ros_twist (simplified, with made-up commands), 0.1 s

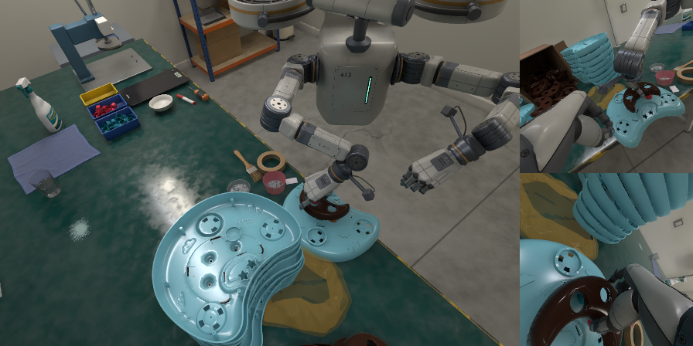R 435 -114 89, -26 -17 -95, 54 -84 0, 50, tips 15 2 125, 15 90 126, 6 45 63, -10 43 56, -22 41 51. L 447 132 221, -16 -29 -94, -58 80 -15, 0, tips 15 -39 124, 17 -51 125, 6 -44 69, -10 -41 61, -21 -40 55. Camera 1032 -115 904, -64 -18 -74, -15 98 -10

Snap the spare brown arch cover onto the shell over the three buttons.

right_twist: {linear: {x: 0.001, y: 0.023, z: -0.025}, angular: {x: 0.00, y: 0.00, z: 0.00}}
right_gripper: {position: 0.036}
right_thumb: {thumb_x: 0.000, thumb_y: 0.000, thumb_z: 0.000}
right_index: {index_x: 0.000, index_y: 0.000, index_z: 0.000}
right_middle: {middle_x: 0.000, middle_y: 0.000, middle_z: 0.000}
right_ring: {ring_x: 0.000, ring_y: 0.000, ring_z: 0.000}
right_little: {little_x: 0.000, little_y: 0.000, little_z: 0.000}
left_twist: {linear: {x: 0.000, y: 0.000, z: 0.000}, angular: {x: 0.00, y: 0.00, z: 0.00}}
left_gripper: {position: 0.000}
left_thumb: {thumb_x: 0.000, thumb_y: 0.000, thumb_z: 0.000}
left_index: {index_x: 0.000, index_y: 0.000, index_z: 0.000}
left_middle: {middle_x: 0.000, middle_y: 0.000, middle_z: 0.000}
left_ring: {ring_x: 0.000, ring_y: 0.000, ring_z: 0.000}
left_little: {little_x: 0.000, little_y: 0.000, little_z: 0.000}
